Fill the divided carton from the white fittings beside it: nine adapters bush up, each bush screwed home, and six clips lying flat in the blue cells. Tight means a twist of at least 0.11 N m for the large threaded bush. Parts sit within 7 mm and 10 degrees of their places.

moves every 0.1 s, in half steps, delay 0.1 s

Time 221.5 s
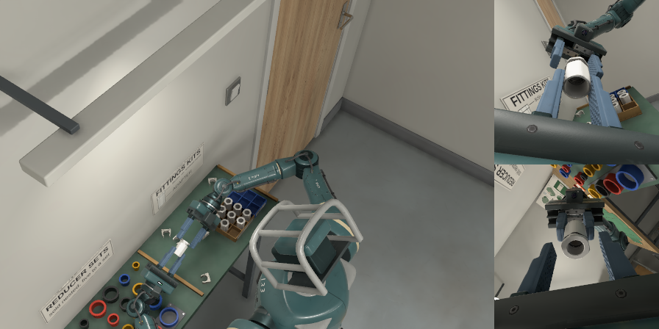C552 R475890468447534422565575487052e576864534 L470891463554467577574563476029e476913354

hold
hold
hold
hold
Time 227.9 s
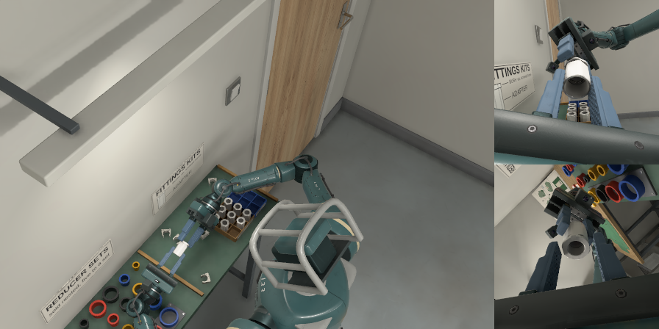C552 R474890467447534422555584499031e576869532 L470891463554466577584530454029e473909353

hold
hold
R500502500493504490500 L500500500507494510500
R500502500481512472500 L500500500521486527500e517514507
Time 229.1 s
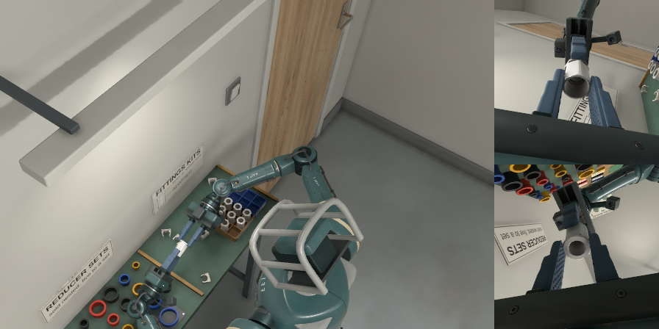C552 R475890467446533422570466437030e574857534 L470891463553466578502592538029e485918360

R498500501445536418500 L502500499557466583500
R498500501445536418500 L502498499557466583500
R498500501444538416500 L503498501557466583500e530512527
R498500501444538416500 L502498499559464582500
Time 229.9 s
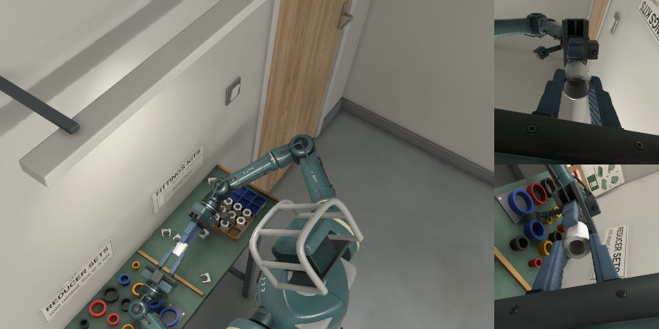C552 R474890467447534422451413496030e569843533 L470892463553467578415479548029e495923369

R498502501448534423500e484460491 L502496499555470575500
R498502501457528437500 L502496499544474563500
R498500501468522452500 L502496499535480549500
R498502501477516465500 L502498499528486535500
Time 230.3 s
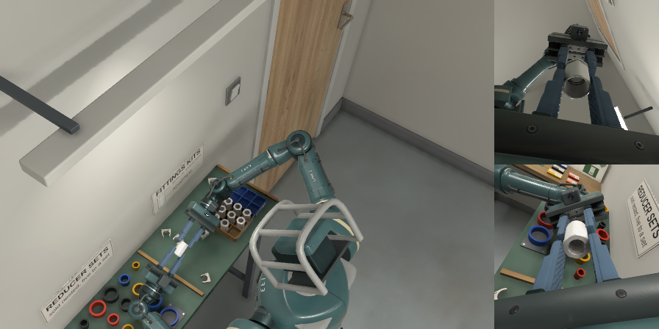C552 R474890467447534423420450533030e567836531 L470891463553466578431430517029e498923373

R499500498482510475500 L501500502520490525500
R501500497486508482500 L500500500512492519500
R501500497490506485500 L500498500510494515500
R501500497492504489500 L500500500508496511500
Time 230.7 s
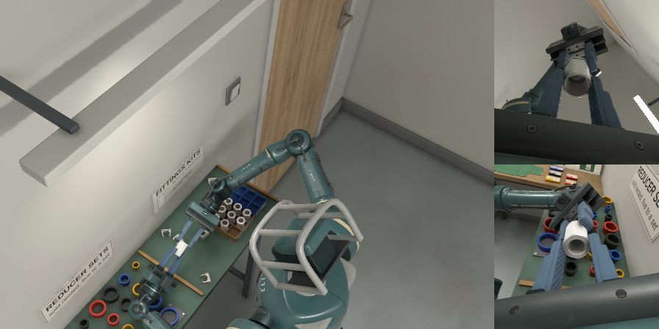C552 R474890467446534423417465542030e566835531 L470891463553466578441420505029e499924374

R501500497494502492500 L501500502506496508500
hold
hold
hold
L498500501501500502513
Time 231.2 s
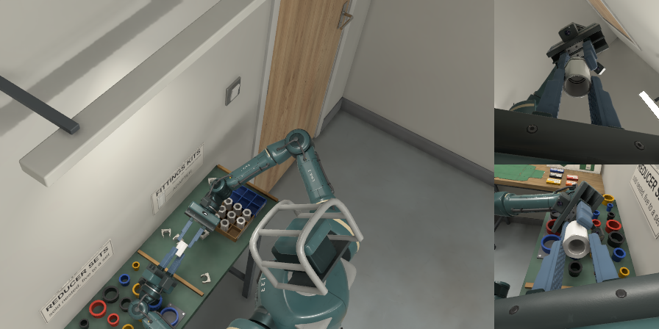C552 R474890467447534422416468544030e566835531 L470891463553466577443418503029e499924374

hold
hold
hold
R508494516
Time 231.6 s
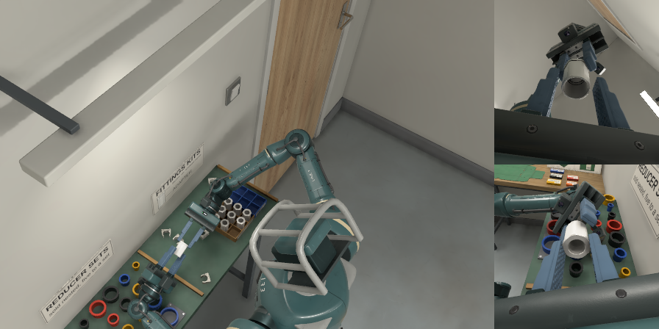C552 R474890467447534422416469544030e566835531 L470891463553466577444417502042e499923374

R528484540502500499500e541492510
R541490553510498497500e553488510
R546510548522492491500e540478504 L503500501
R543526538531490486500e523474497
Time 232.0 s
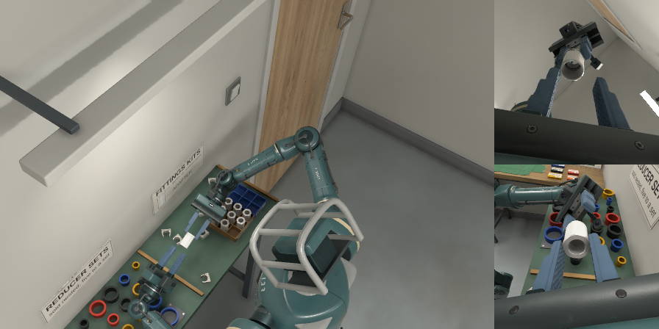C552 R482889476450542424414468539030e575832532 L470891463553466577444417502042e499923374

R540534533534488487500e515470494
R540534533534488487500e511476494
R540534533535488486500e508476494
R540534533535488486500e508478494
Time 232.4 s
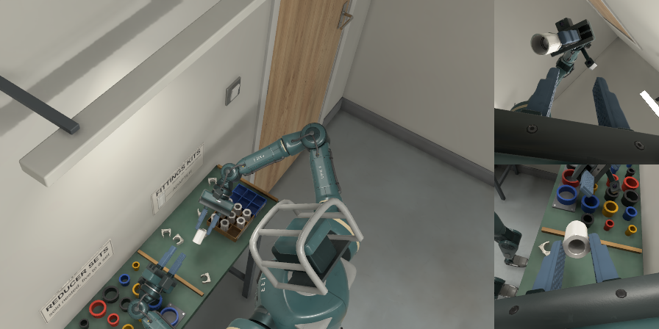C552 R491897484461565434408469523030e578826531 L470891463553466577444417502042e499923374

R540534533535488486500e506482494
R538532534535490486500e504486495
R540532533535488484500e503488496
R540532533533488485500e501492497
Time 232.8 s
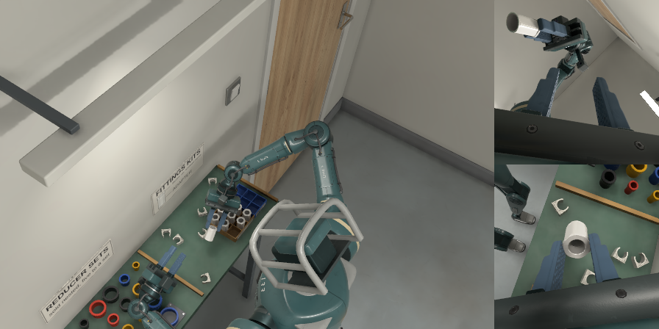C552 R500904491475584451403475508030e579823530 L470891463553466577444417502042e499923374

R539532536534488487500e504496498
R539530536535488486500e503500501
R539530536535488486500e501502502
R539528536534488487500e501506502
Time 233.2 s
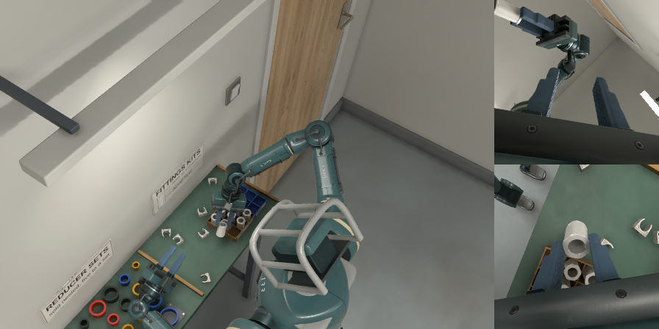C552 R508911499488595473401485493030e580823530 L470891463553466577444417502042e499923374

R540528538535488486500e500512504 L500500500
R537526535532490488500e497512504
R531522529528492490500e497514504
R520514521520494491500e497512504
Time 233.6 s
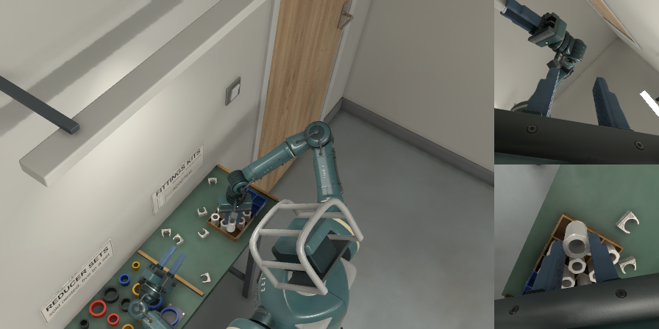C552 R516916506498600496401497484030e580826531 L470891463553466577444417502042e499923374

R509506509
hold
R500500500500500500500
hold
R500508500
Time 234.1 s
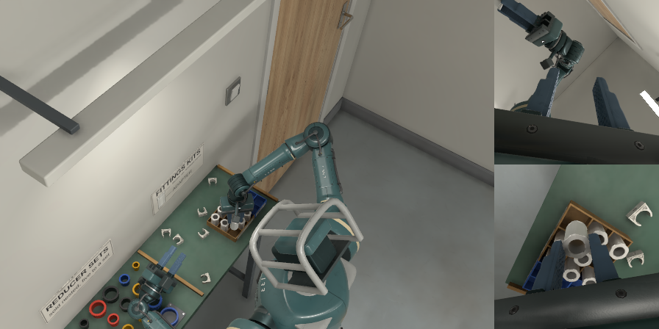C552 R518917507500600500402500482030e580826531 L470891463553466577444417502042e499923374

R502524499502498499500e497524508
R504538498e497540511
R504550498e494546510
R502550499501500502500e496546509
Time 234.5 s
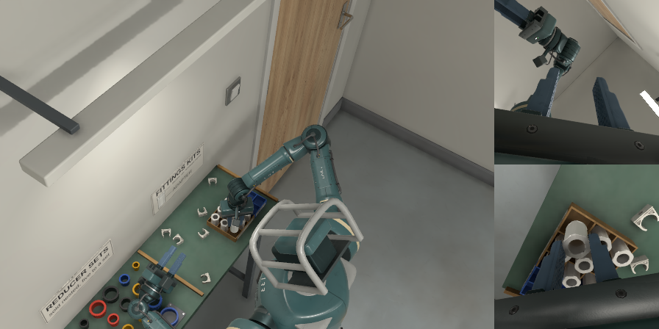C552 R518925507501600501402501481030e578834533 L470891463553466577444417502042e499923374

R500544500e497544506
R500532500e497536504
R500518500e505526504
R500506500500500500510e504516503
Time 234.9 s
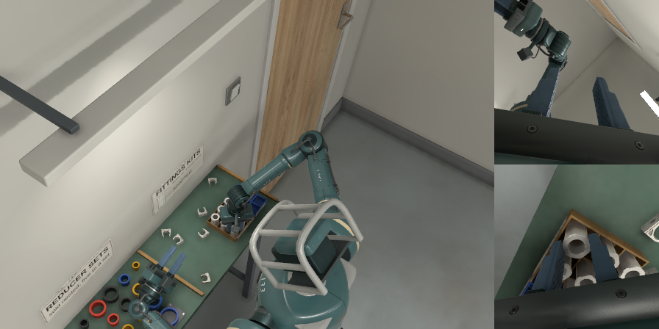C552 R518932507500600501402500481030e578841535 L470891463553466577444417502042e499923374

R500502500500500500509e503512501
Re505510502
R500498500
hold
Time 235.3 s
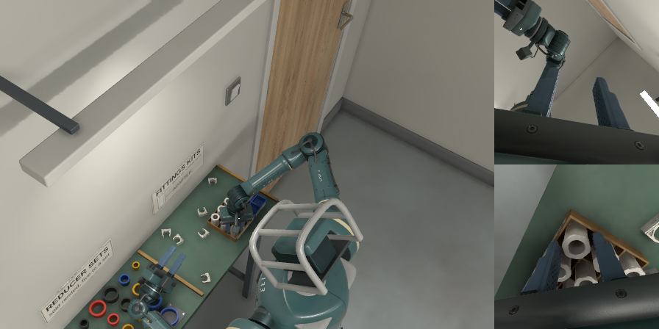C552 R518932507500600501402500481039e579843535 L470891463553466577444417502042e499923374

hold
hold
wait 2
R500472504500504500504
R498446513500510500500
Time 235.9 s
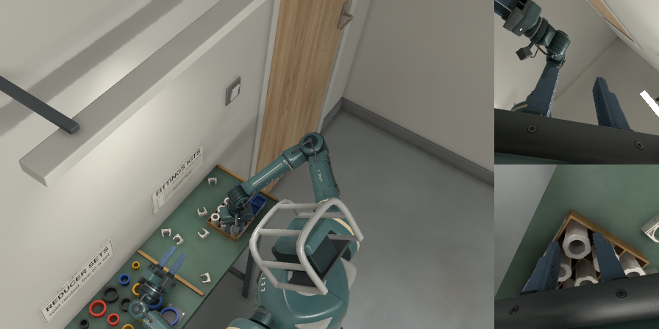C552 R518930507500600501402500482040e580842535 L470891463553466577444417502042e499923374

R492454524499522503500
R489476535498532505500
R487488543499536507500
R487492543499538507500
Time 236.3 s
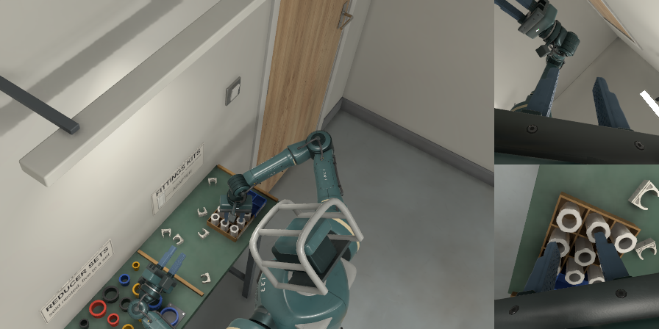C552 R516923514496600501400496504043e585841535 L470891463553466577444417502042e499923374

R486496541498538505500
R487500541498538505500
R486502541497536506500
R486502541497536506500e504498500
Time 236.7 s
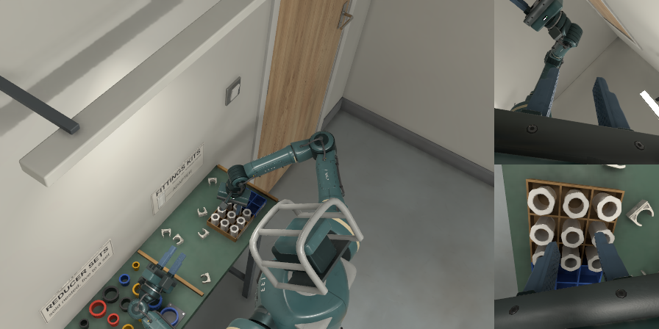C552 R513922524492600500406492532043e587842535 L470891463553466577444417502042e499923374

R488502542497536506500
R486500541498536505500
R487500541498536505500
R489502540497536506500
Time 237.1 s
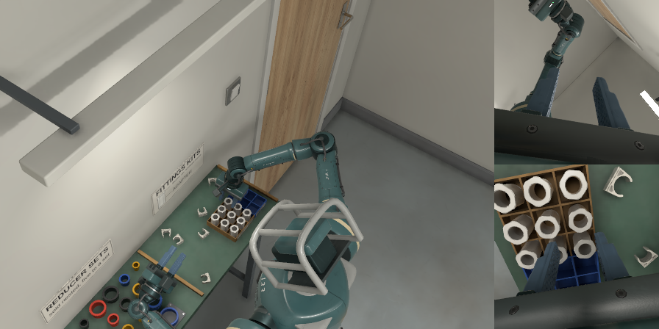C552 R510923533488599501418490557043e587842535 L470891463553466577444417502042e499923374

R493502538495538507500
R496502536494536506500
R500500534494536506500
R502500530495536507500
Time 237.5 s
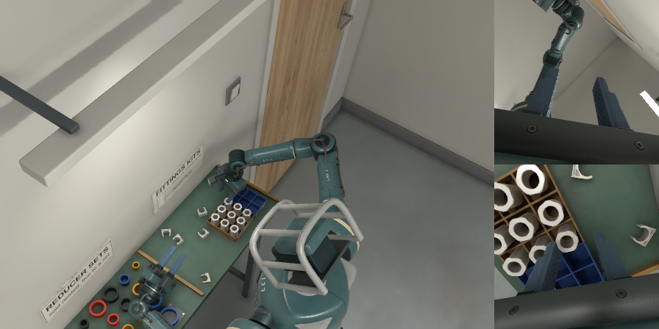C552 R509923541484599500438490578043e589844535 L470891463553466577444417502042e499923374

R504502529495536507500
R502502530494536506500
R502502530494536506500
R501502531494536506500e506496499
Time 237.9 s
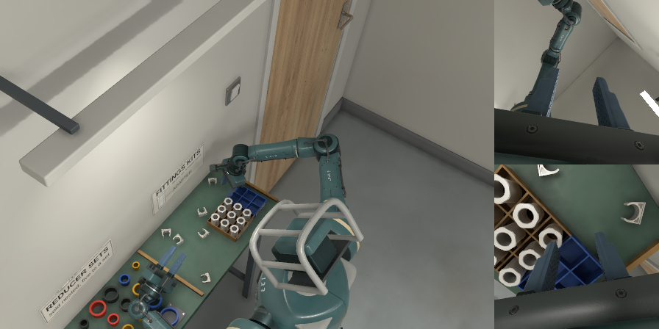C552 R509923547479598501462491592043e591845535 L470891463553466577444417502042e499923374

R496502536492536506500
R486504541492536506500
R471510552492536506500
R459512560492534506500
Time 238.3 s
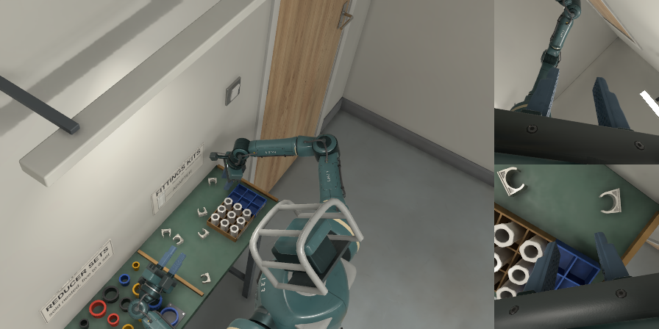C552 R506924557475597501490496599043e588846535 L470891463553466577444417502042e499923374

R457512556494530506500
R464510548496526505500
R480506526496516502500
hold
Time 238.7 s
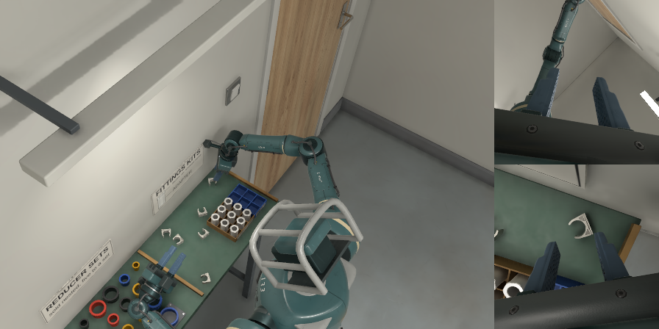C552 R499927567473596502509501600043e578849535 L470891463553466577444417502042e499923374

R500500500
hold
R501502502501498502496
R501514502504492500500
R501526502509486500500
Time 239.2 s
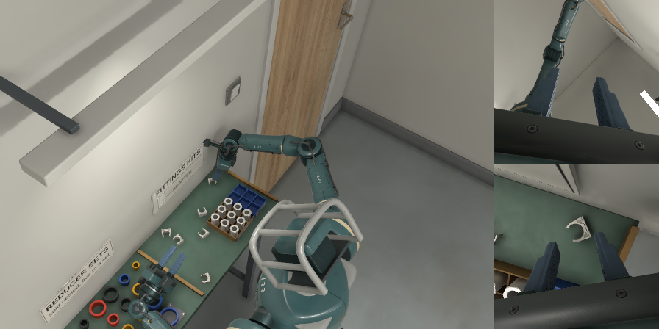C552 R499927567472596502507500600039e578850535 L470891463553466577444417502042e499923374

R497538504512480501500
R499546503514476501500
R499544503512482501500
R501536502504490500500
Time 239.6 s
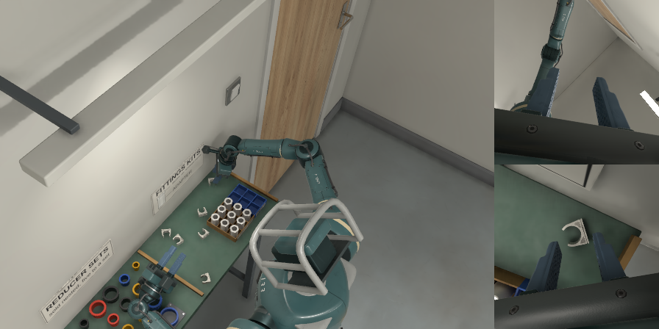C552 R499936567471596506492491599039e577853535 L470891463553466577444417502042e499923374

R498522501
R500510500500500500485
R500504500
R500504500
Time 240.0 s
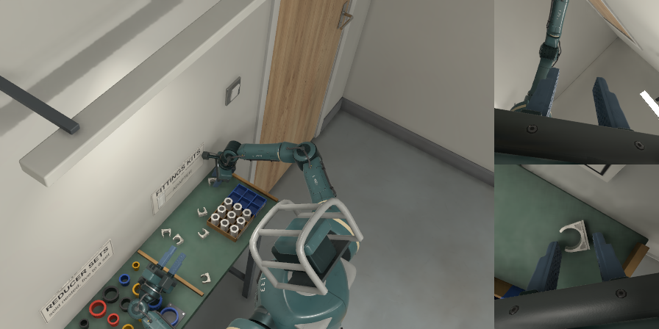C552 R499940568471596507490490599031e576855535 L470891463553466577444417502042e499923374

hold
hold
hold
hold
R502474499
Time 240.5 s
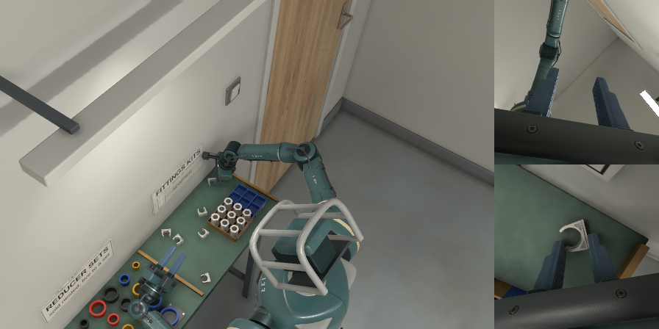C552 R499940568471595507490490599028e576855535 L470891463553466577444417502042e499923374

R504446495499498498500
R517436489497494490500
R532446483491490480500
R541466479488488473500
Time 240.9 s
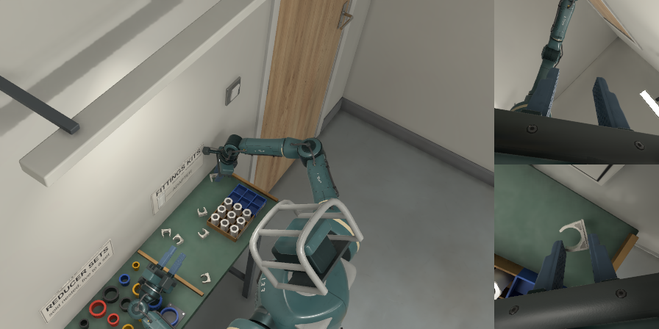C552 R502928565478598503485493599028e579849535 L470891463553466577444417502042e499923374

R547486477487486471500
R549496477487486471500e487484498
R549494477487486471500e486490499
R549494477486486469500e483496498
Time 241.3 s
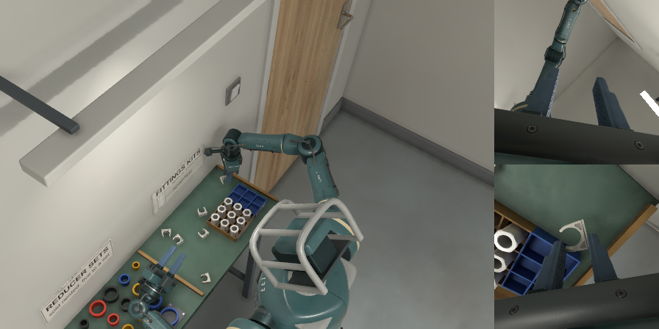C552 R513926560500600493475507596028e577846535 L470891463553466577444417502042e499923374

R547494477487486471500
R540494481487488475500
R533496485490484481500
R520500491487456493500
